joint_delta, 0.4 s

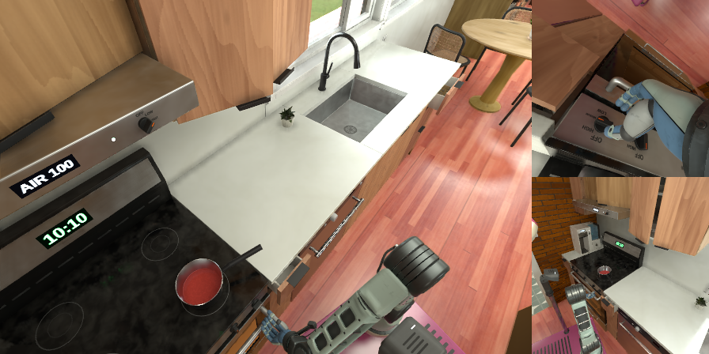R joints -91 9 -3 134 105 -52 142, 453 355 857, 99 14 -2, -4 13 -99, 39, tips 13 13 105, 18 65 106, 4 64 106, -11 61 103, -24 63 93. Camera 215 501 1946, 56 -35 -76, -55 -84 -2

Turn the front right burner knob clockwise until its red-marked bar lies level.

R481488522508528472504506t500498500i500503500m500504499r500507500l501507499
